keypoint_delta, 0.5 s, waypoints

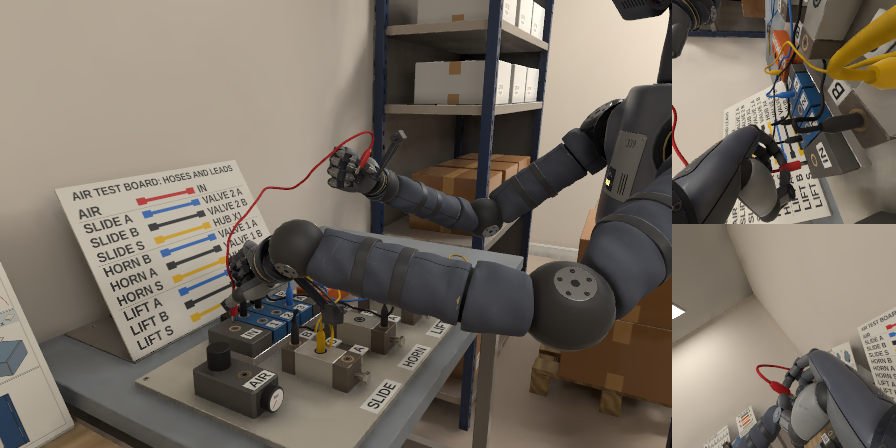R 43 115 819, 18 -6 -98, -89 -43 -13, 0, tips 17 36 105, 19 56 107, 6 45 63, -10 42 56, -22 42 51. L -171 316 722, -78 61 16, -18 2 -98, 1, tips 18 -34 106, 19 -55 109, 6 -45 62, -10 -43 56, -22 -42 50. Base. Camera 1251, 0 25 97, 100 0 0

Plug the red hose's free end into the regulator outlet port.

R500500500t502519489i504482487m500500500r500500500l501499500 L497509499507508505506508496t503480487i505521484m500500500r500501500l501500500 B500500500
